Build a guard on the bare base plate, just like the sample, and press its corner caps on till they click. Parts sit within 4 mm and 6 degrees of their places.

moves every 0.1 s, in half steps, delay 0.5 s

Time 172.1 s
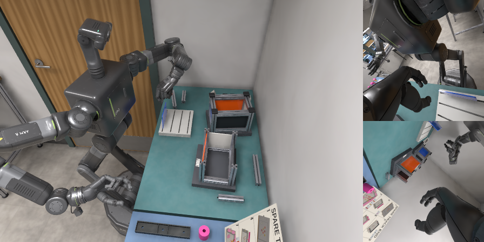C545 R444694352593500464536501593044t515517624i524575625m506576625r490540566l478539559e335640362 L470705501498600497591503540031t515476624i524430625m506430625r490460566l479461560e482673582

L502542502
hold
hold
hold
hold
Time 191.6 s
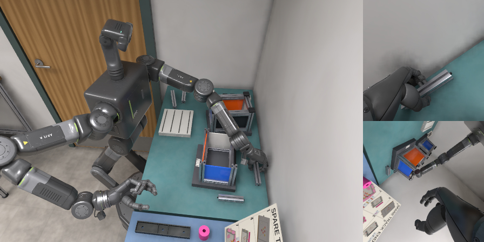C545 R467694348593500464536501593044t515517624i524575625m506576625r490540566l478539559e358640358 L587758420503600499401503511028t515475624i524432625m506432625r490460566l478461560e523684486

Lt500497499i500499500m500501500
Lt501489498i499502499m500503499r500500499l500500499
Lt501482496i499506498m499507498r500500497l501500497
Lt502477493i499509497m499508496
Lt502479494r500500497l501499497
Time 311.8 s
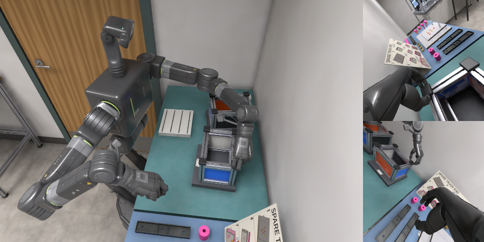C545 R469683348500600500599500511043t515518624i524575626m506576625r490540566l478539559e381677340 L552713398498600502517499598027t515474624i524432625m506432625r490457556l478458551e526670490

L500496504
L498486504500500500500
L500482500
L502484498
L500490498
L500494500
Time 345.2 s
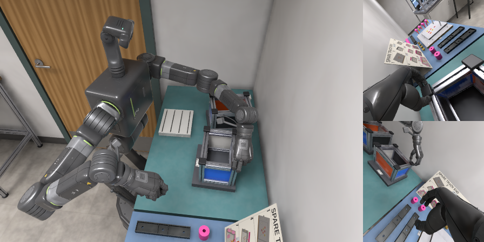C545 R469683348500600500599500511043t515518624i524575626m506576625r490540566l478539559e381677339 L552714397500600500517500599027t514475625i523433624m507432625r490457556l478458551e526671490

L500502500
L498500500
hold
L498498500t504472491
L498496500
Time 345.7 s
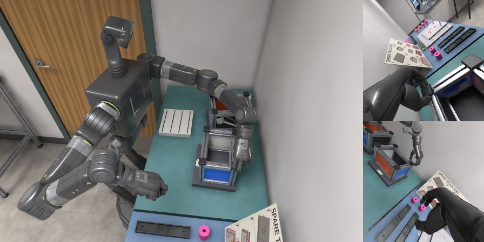C545 R469683348500600500599500511043t515518624i524575626m506576625r490540566l478539559e381677339 L552714397500600500517500599027t514474624i524433624m507432625r490457556l478458551e526671490

L498500500
L498502502
L498504502
hold
L500504502
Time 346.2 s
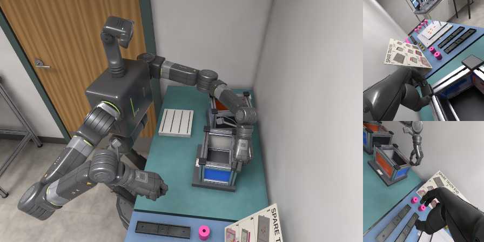C545 R469683348500600500599500511043t515518624i524575626m506576625r490540566l478539559e381677339 L552714396500600501517499599027t514475624i524433625m507432625r490457556l478458551e526671489

hold
Lt505471490
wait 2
L499504506
L499504508
L499504508
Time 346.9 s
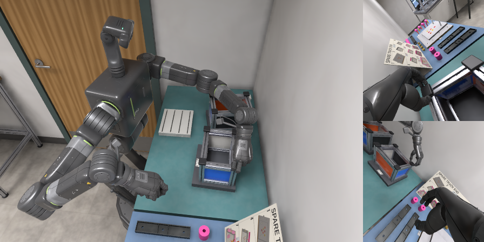C545 R469683348500600500599500511043t515518624i524575626m506576625r490540566l478539559e381677339 L552715396501600500517500599027t515475624i524433624m507432625r490457556l478458551e526671489

L497504508
hold
L499504506
hold
hold
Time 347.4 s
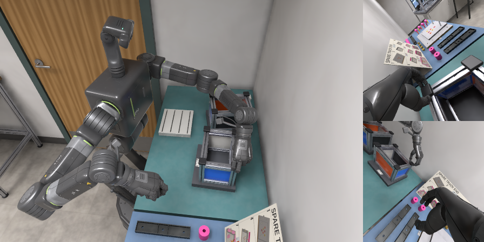C545 R469683348500600500599500511043t515518624i524575626m506576625r490540566l478539559e381677339 L552715397501600500517500599027t515475624i524432625m507432625r490457556l478458551e526671490

hold
L500506504
L500510504
L500512504
L500514504
L500518504
L500520504
L500522504
L500524504
L500524504
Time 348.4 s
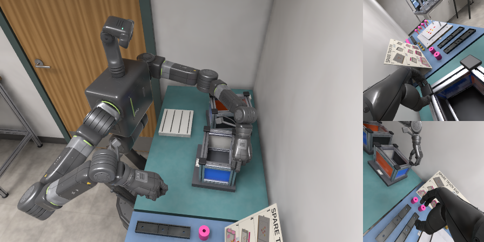C545 R469683349500600500599500511043t515518624i524575626m506576625r490540566l478539559e381677339 L552715397501600500517500599027t516474624i524432624m507432625r490457556l478458551e527672491

L502500502500500500500t502471490i498512497m499513495
hold
hold
hold
hold
hold
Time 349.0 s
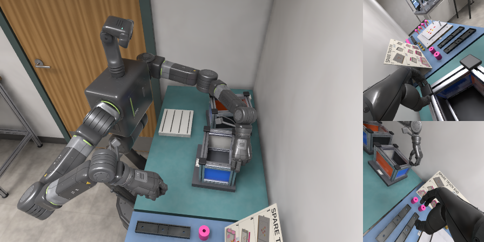C545 R469683349500600500599500511043t515518624i524575626m506576625r490540566l478539559e381677340 L552715397501600500517500599027t515474624i524432625m507432625r490457556l478458551e527672491

L497502506502500500500
L495502506
hold
hold
hold
L499500506t501485497i499506499m499507498
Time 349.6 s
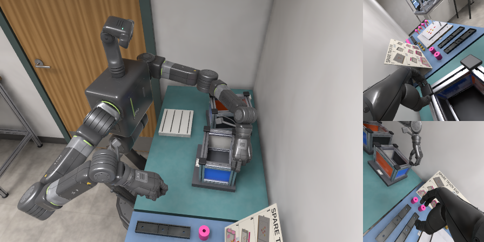C545 R469683348500600500599500511043t515518624i524575626m506576625r490540566l478539559e381677339 L552715397501600499517500599027t515474624i523432625m507432625r490457556l478458551e527672491

L499498506t500501500i500501500m500501500
L500496504i500499500m500499500
L500490504t500501500i500498500m500498500
L500468504t500501500i500498500m500498500
L499440506t500502500i500497500m500498500
L504410522t500506500i500495500m500495500r500502503l500502503
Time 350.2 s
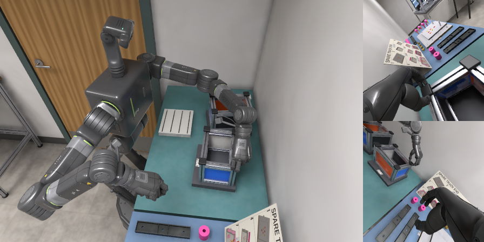C545 R469683348500600500599500511043t515518624i524575626m506576625r490540566l478539559e381677339 L551715398501600500517500599029t515476625i523432625m507432625r490457556l478458551e527672492

L512394543t500504500i500496500r500501503l500501503
L520388564i500498500r500502506l501502506e512442543
L524392574l501501503e510440549
L522404572
L517428560r500500502l500500502
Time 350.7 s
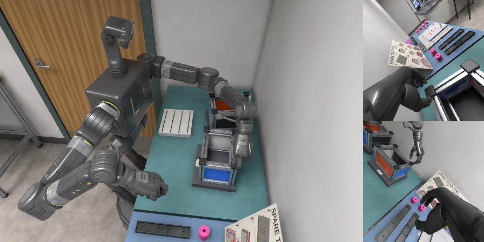C545 R469683348500600500599500511043t515518624i524575626m506576625r490540566l478539559e381677339 L552701400501600500517500599038t515480625i523426625m507427625r490458557l478459552e528667493

L509458537r500500502
L503482514r500500502
Lr500500502l500500502
L500498502
hold
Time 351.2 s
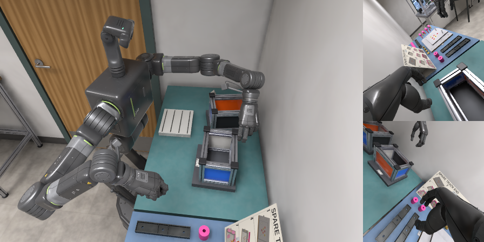C545 R469683349500600500599500511043t515518624i524575626m506576625r490540566l478539559e381677340 L557678416501600500517500599041t515481625i523425625m507425625r490459563l478460557e530655504

Lr500501501l501501501
L494500501t500502500i500497500m500498500
L470508493
L441520483
L410532474
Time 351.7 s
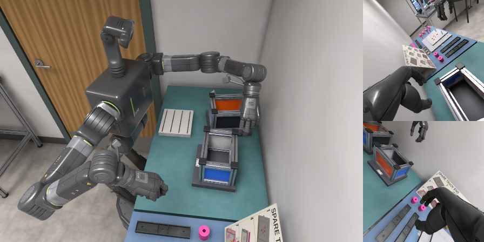C545 R469683348500600500599500511043t515518624i524575626m506576625r490540566l478539559e381677340 L558678417501600500517500599041t515482625i523425625m507425625r490459565l478460559e530654505

L390542468
L381552465e502518502
L385558466498500502500
L396566471
L414572476
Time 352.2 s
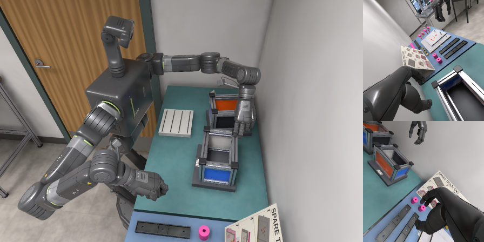C545 R469683348500600500599500511043t515518624i524575626m506576625r490540566l478539559e381677340 L544683412501600501517499599045t515483625i523423625m507423625r490460566l479461560e531656507

L447572485
L474564494
L494540501
hold
hold
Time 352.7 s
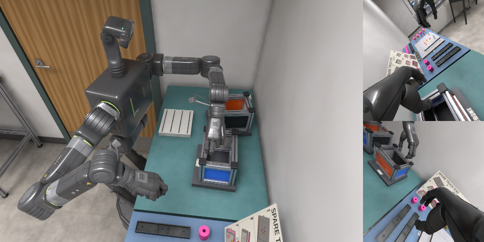C545 R469683348500600500599500511043t515518624i524575626m506576625r490540566l478539559e381677339 L519699404501600500517500599045t515483625i523422625m507423625r490460566l479461560e531663505

hold
L500510500t500498500i500502501m500502500
L500524500t501495499i500501500
L500534502t501489499i500504500m499505499r500499498l500499498
L502532502t500499500i500502500m500501500r500499500l500499500
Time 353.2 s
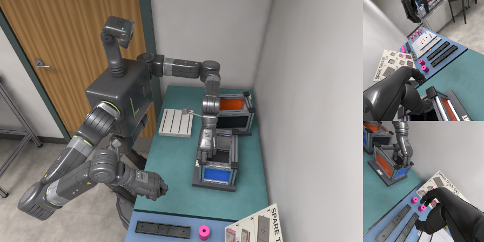C545 R469683348500600500599500511043t515518624i524575626m506576625r490540566l478539559e381677339 L517707404500600500517500599045t515483625i523422625m507423625r490460566l479461560e531668505

L500524502t500503500e498508496
L500516502r500500501l500500501e500500498
L500504502500502500500t500503500m500499500e500496498
L500502504e500500500
Le498502496
hold
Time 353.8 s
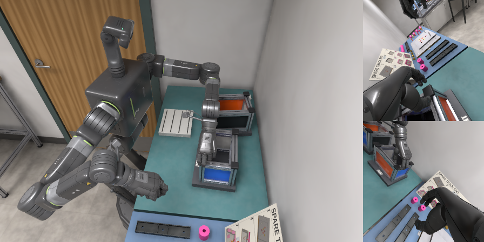C545 R469683348500600500599500511043t515518624i524575626m506576625r490540566l478539559e381677340 L517714403500600500517500599038t515479624i523426625m506426625r490459566l479460559e530672505

hold
hold
Lt500495500i500505500m500505500
hold
Li500506500m500505500
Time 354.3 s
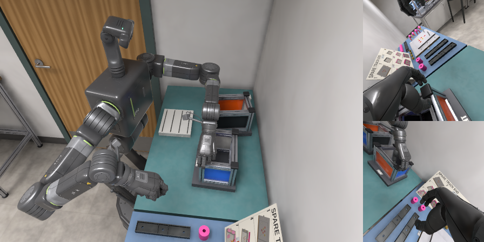C545 R469683348500600500599500511043t515518624i524575626m506576625r490540566l478539559e381677340 L517715404500600500518500598041t515481624i523425626m507425625r490459566l479461560e530672505

Lt500496500i500506500m500505500
Li500501500m500505500
Lt499500500i500502500m500501500
Lt501489498i499506498m500504498r500500499l500500499
Lt502479494i499512497m499509496r500500497l500500497
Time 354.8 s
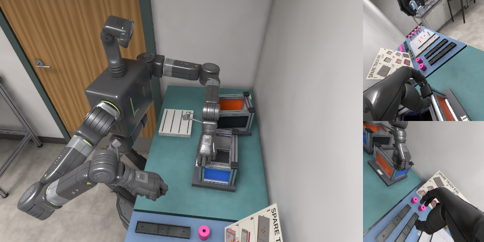C545 R469683348500600500599500511043t515518624i524575626m506576625r490540566l478539559e381677340 L517715403500600500518500598030t515477624i524431626m507431626r490459566l479461560e530672505

Lt503472491i498515496m499513495l501500497
Lr500500497
Lt502473491i498516495m499514495r500500497l501499498
Ll500500498
Lr500500497l500500498
Lm500513495r500500497l500500498
hold
Lr500499497l500499498
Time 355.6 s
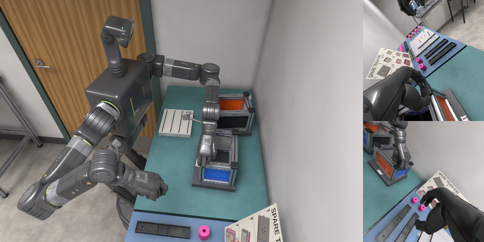C545 R469683348500600500599500511043t515518624i524575626m506576625r490540566l478539559e381677340 L517715404500600500518500598027t515475624i523432626m506432625r490459562l479460556e530672505

L500496502
L500492502
L500490502r499499499l500499499
L500490502
hold
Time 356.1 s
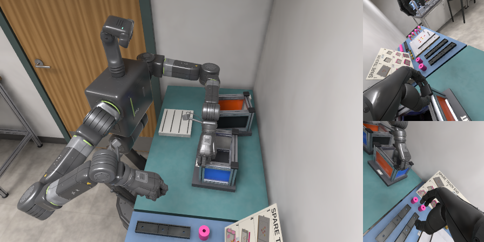C545 R469683348500600500599500511043t515518624i524575626m506576625r490540566l478539559e381677340 L517715403500600500518500598027t515475624i523433625m506432625r491459558l479460553e530672505

hold
hold
hold
L500502502
L500504504
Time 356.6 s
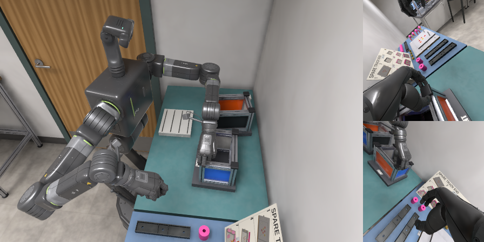C545 R469683348500600500599500511043t515518624i524575626m506576625r490540566l478539559e381677340 L517714403500600500518500598027t515475624i523433625m506433625r490458557l478458552e530671505

L500508504
L500506502
L500508502
L500510504
hold
L502498502500500500500
hold
L500500502
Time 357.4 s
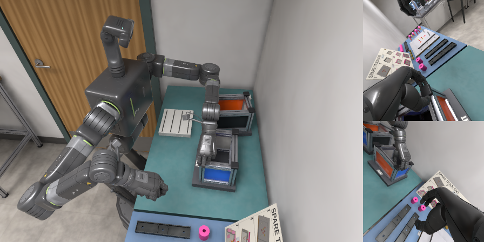C545 R469683348500600500599500511043t515518624i524575626m506576625r490540566l478539559e381677340 L517715403500600500518500598027t515475624i523433625m506433625r490458557l478458552e530672505

hold
hold
hold
L502498504502500502500t502476492i499513496m500511496r500499499l500500499
L502496504t501490498i500506499m500505499
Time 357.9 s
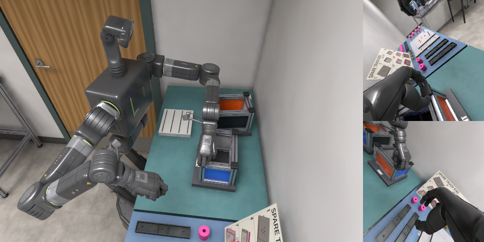C545 R469683348500600500599500511043t515518624i524575626m506576625r490540566l478539559e381677340 L517715403500600500518500598027t515475624i523433625m506433625r490458557l478458552e530672505

L500494502500500500500t500501500i500499500m499500500r500501500l500500501
L500488502t500501500m500499500r500501501l500500501
L500468502t500501500i499498500m500498500
L504444504500498500500t500501500i500498500m500498500
L519422514500494500500t500504500i500495500m500495500r500500501l501501501
L538412523500490500500t500505500i500495500m500495500r500501504l500500501
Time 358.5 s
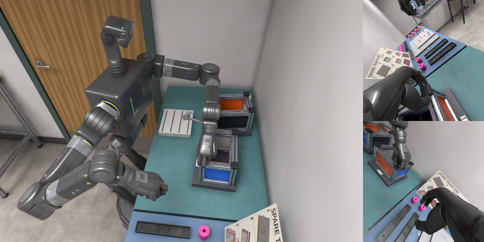C545 R469683348500600500599500511043t515518624i524575626m506576625r490540566l478539559e381677340 L517715403500600500518500598029t515476624i524432626m506432625r490457556l478458551e530672504

L563410534500486500500t500503500l501502503
L579414543500484500500l500501502e505452533
L590422548500482500500r500501505l501502505
L594430550500482500500
L594436550500482500500r500500504l501500504
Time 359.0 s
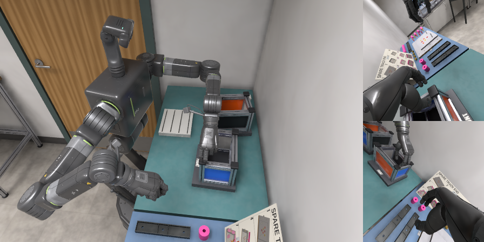C545 R469683348500600500599500511043t515518624i524575626m506576625r490540566l478539559e381677340 L521701406500600500514500599038t515480624i523427626m506427625r490459558l478459553e531665506

L594442550500482500500l500500502
L582450545500484500500
L569460538500486500500
L540476524
hold
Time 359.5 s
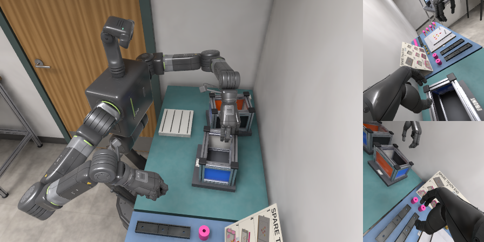C545 R469683348500600500599500511043t515518624i524575626m506576625r490540566l478539559e381677339 L546680418500600500497500600041t515481624i523425626m506425625r490460565l479461559e531655514

hold
hold
hold
hold
hold
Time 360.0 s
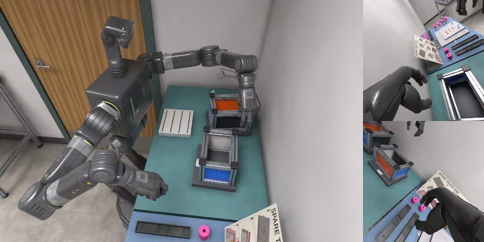C545 R469683348500600500599500511043t515518624i524575626m506576625r490540566l478539559e381677339 L558673424499600500489500599041t515481624i523425626m506425625r490460566l478461559e531652516

hold
hold
hold
hold
hold
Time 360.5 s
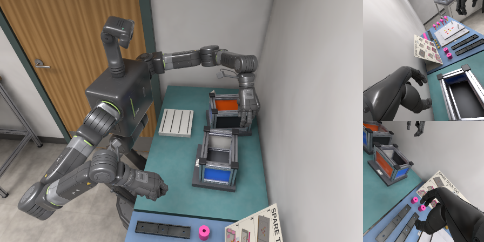C545 R469683348500600500599500511043t515518624i524575626m506576625r490540566l478539559e381677339 L557673424500600500489500599041t515481624i523425626m506425625r490460566l478461559e531652516

hold
hold
hold
hold
hold
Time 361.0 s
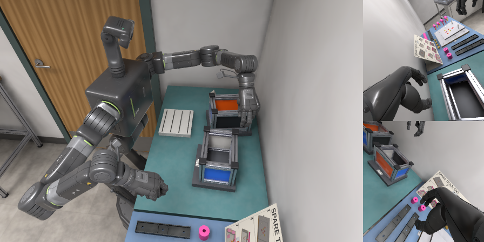C545 R469683348500600500599500511043t515518624i524575626m506576625r490540566l478539559e381677339 L557674424500600500489500599041t515481624i523425626m506425625r490460566l478461559e531652516

done
